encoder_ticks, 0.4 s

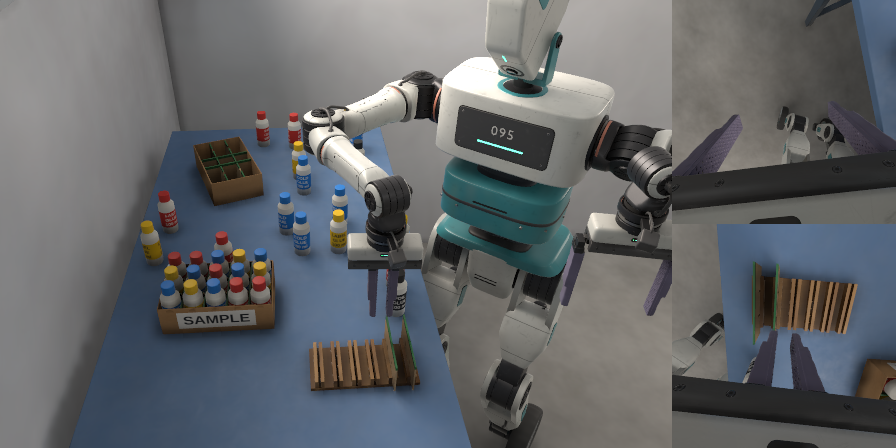R joints 92 15 -86 75 -89 96 25, 518 -54 125, -1 0 -100, 57 -82 0, 20. L joints 143 64 -126 119 115 -92 74, 360 300 213, 0 0 -100, 42 -91 0, 128. Torso joints 366. Base. Camera 1226 332 919, -66 -46 -60, -57 82 0
3100,2219,1075,2902,1039,3139,2336,20,3678,2779,619,3407,3355,1001,2887,128,366,0,0,2048

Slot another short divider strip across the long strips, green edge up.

3083,2129,1059,2790,1016,3112,2275,20,3678,2780,619,3407,3356,1001,2887,128,366,0,0,2048
